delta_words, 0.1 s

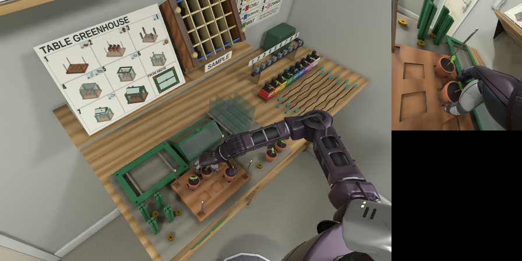R 57 854 445, 0 100 0, -100 0 9, 48, tips 12 9 104, 20 69 105, 5 69 105, -9 36 47, -18 35 43. Base. Camera 926, 1 80 60, 100 -2 0

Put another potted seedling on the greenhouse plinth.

R right 0 open 6t500497500i500504500m500504500r500499501l501499501 B500500500
